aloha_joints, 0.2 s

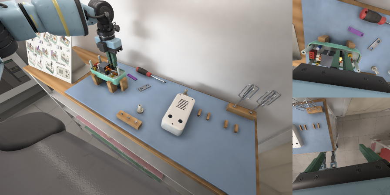R joints 153 62 -91 103 -64 115 -133, 417 -350 297, -1 0 -100, 0 -100 0, 110. L joints 141 51 -115 79 -75 87 17, 572 393 123, 0 0 -100, -13 -99 0, 11. Torso joints 404. Base. Head 25 48. Camera 186 33 427, 61 28 -74, 42 -91 0
[2.462, 0.890, -2.009, 1.382, -1.300, 1.519, 0.300, 0.10, 2.672, 1.080, -1.591, 1.803, -1.122, 2.012, -2.319, 1.00, 0.404, 0.000, 0.000, 0.000, 0.437, 0.838]

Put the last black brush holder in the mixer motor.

[2.458, 0.888, -2.009, 1.377, -1.301, 1.517, 0.298, 0.08, 2.672, 1.080, -1.591, 1.803, -1.122, 2.012, -2.319, 1.00, 0.404, 0.000, 0.000, 0.000, 0.434, 0.838]
